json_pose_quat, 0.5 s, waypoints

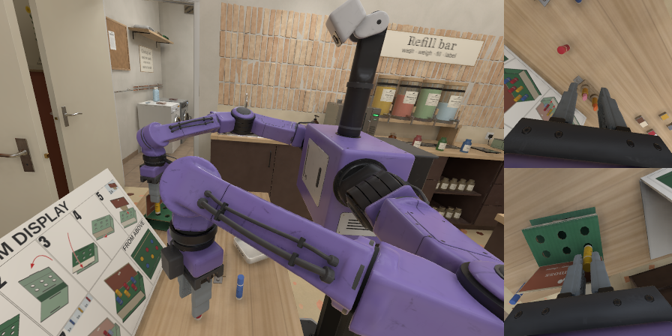R 622 -64 111, 1 0 -100, 18 98 0, 15. L 410 351 157, 0 0 -100, -64 77 0, 35. Base. Camera 349 645 512, -5 -93 -36, -100 2 9
{"right": {"position": [0.622, -0.064, 0.111], "rotation": [0.003, 0.091, 0.996, -0.001], "gripper": 0.015}, "left": {"position": [0.410, 0.351, 0.157], "rotation": [0.001, -0.341, 0.940, 0.000], "gripper": 0.035}, "base": [0.000, 0.000, 0.000]}

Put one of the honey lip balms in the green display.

{"right": {"position": [0.621, -0.064, 0.071], "gripper": 0.000}}
